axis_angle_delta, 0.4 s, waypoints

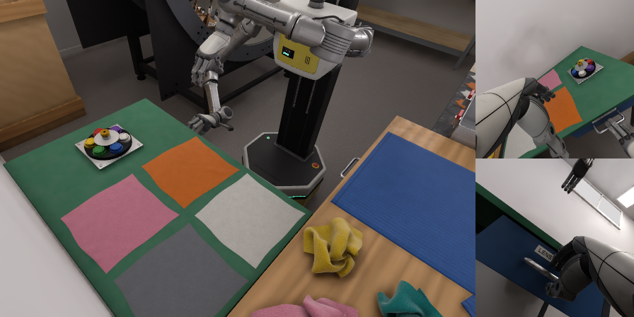R 633 -176 730, 91 -1 -42, 42 -1 91, 33, tips 15 27 134, 25 77 135, 7 77 135, -11 43 71. L 624 -72 1075, 0 0 -100, -100 0 0, 104, tips 9 10 133, 25 -112 135, 7 -113 135, -11 -113 131. Base. Camera 1260 582 1593, -55 -43 -71, -65 75 6

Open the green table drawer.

right position: 0.3 0.0 -0.2; rotation: 0.07 1.00 0.00 0.1; gripper: 3.4; thumb: 0.0 0.0 0.0; index: 0.0 -0.2 0.0; middle: 0.0 -0.2 0.0; ring: 0.0 0.0 0.0
left position: -0.1 0.0 0.1; rotation: -0.79 -0.59 -0.13 0.1
base: -0.1 0.0 0.0
